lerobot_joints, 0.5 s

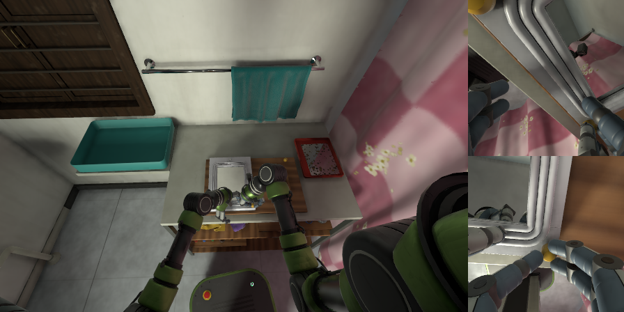R joints -1 -7 110 37 -101 97, 413 -158 843, 0 -7 -100, 5 -100 7, 6, tips 0 -12 144, 12 11 146, -12 11 147. L joints -29 -6 101 34 -53 156, 409 -71 830, -8 -32 -95, 66 -73 19, 80, tips 0 49 146, 12 -48 146, -12 -48 147. Torso joints 666. Base. Head -11 54. Camera 101 -14 1662, 57 -12 -81, -20 -98 0
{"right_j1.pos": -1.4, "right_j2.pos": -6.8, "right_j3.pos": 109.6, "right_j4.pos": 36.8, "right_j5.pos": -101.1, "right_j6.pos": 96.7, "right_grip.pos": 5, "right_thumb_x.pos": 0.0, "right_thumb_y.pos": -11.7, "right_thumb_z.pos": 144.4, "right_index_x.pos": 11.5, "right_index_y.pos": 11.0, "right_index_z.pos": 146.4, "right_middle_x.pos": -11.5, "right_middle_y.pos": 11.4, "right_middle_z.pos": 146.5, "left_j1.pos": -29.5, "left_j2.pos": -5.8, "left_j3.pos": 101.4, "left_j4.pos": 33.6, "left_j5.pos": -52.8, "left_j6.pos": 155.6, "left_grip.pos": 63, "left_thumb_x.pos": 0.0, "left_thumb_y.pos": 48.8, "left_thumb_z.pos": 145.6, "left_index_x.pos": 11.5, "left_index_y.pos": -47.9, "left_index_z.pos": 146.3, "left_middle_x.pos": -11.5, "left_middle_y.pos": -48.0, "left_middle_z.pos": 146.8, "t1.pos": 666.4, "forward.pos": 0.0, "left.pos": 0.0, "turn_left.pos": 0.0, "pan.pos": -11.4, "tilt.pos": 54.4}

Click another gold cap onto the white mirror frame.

{"right_j1.pos": -1.4, "right_j2.pos": -6.7, "right_j3.pos": 109.3, "right_j4.pos": 36.8, "right_j5.pos": -101.0, "right_j6.pos": 96.5, "right_grip.pos": 17, "right_thumb_x.pos": 0.0, "right_thumb_y.pos": -19.7, "right_thumb_z.pos": 145.4, "right_index_x.pos": 11.5, "right_index_y.pos": 18.6, "right_index_z.pos": 146.3, "right_middle_x.pos": -11.5, "right_middle_y.pos": 19.0, "right_middle_z.pos": 146.4, "left_j1.pos": -29.7, "left_j2.pos": -5.1, "left_j3.pos": 100.1, "left_j4.pos": 32.5, "left_j5.pos": -53.9, "left_j6.pos": 156.5, "left_grip.pos": 51, "left_thumb_x.pos": 0.0, "left_thumb_y.pos": 41.3, "left_thumb_z.pos": 146.2, "left_index_x.pos": 11.5, "left_index_y.pos": -48.3, "left_index_z.pos": 146.2, "left_middle_x.pos": -11.5, "left_middle_y.pos": -48.3, "left_middle_z.pos": 146.8, "t1.pos": 666.0, "forward.pos": 0.0, "left.pos": -0.1, "turn_left.pos": 0.0, "pan.pos": -11.5, "tilt.pos": 54.4}
